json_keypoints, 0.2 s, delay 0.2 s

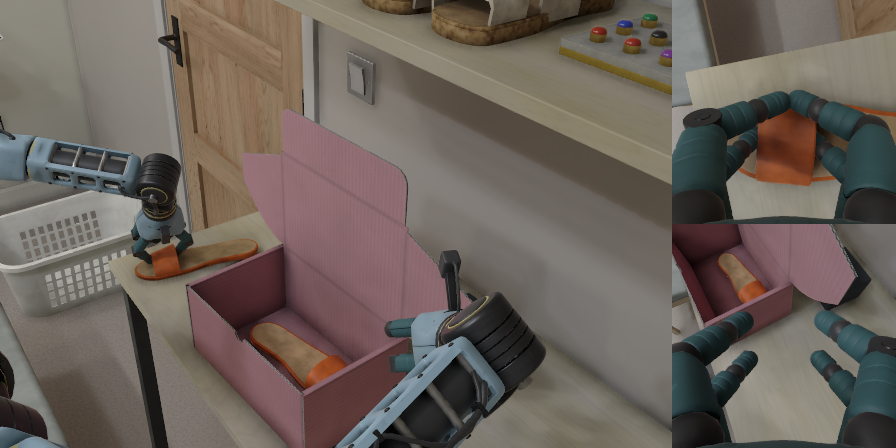R 534 -335 1169, 39 66 -65, 86 -51 0, 45, tips 19 -30 131, 19 31 131, -19 31 131, -19 -31 131. L 531 363 935, 12 43 -90, 96 -29 -1, 0, tips 19 10 126, 19 -3 123, -19 -24 130, -19 22 129. Base. Camera 34 -775 1741, 54 66 -53, 77 -63 0
{"right": {"points": [487.3, -414.1, 1246.4, 506.0, -318.7, 1168.9, 562.1, -351.8, 1168.9], "thumb": [18.6, -30.5, 130.8], "index": [18.6, 30.9, 131.3], "middle": [-18.6, 30.9, 131.3], "ring": [-18.6, -30.9, 131.3]}, "left": {"points": [516.6, 311.5, 1042.3, 540.8, 359.8, 934.6, 521.7, 365.5, 934.7], "thumb": [18.6, 10.2, 125.6], "index": [18.6, -3.1, 122.7], "middle": [-18.6, -24.3, 130.5], "ring": [-18.6, 21.5, 129.0]}, "base": [0.0, 0.0, 0.000]}

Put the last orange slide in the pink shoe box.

{"right": {"points": [487.1, -414.1, 1246.5, 505.7, -318.6, 1169.0, 561.9, -351.9, 1169.1], "thumb": [18.6, -30.7, 130.8], "index": [18.6, 30.9, 130.7], "middle": [-18.6, 30.9, 130.7], "ring": [-18.6, -30.9, 130.7]}, "left": {"points": [505.3, 310.9, 1058.5, 543.1, 354.8, 950.8, 498.1, 368.9, 951.0], "thumb": [18.6, 21.8, 131.3], "index": [18.6, -21.8, 131.1], "middle": [-18.6, -20.1, 131.4], "ring": [-18.6, 22.0, 132.3]}}
